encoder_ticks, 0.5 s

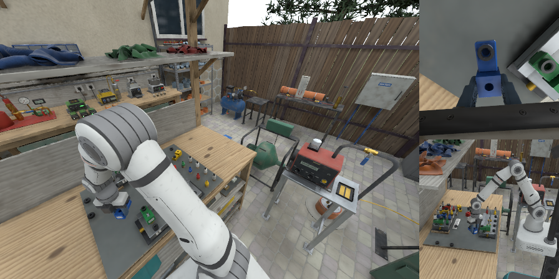R joints -28 27 114 0 38 62, 487 223 100, 1 1 -100, -57 -82 -1, 35. Torso joints 540. Base. Camera -6 98 728, 65 -49 -58, -60 -80 0
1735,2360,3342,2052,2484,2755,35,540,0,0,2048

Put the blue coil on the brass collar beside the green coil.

1836,2201,3467,2044,2520,2376,25,540,0,0,2048
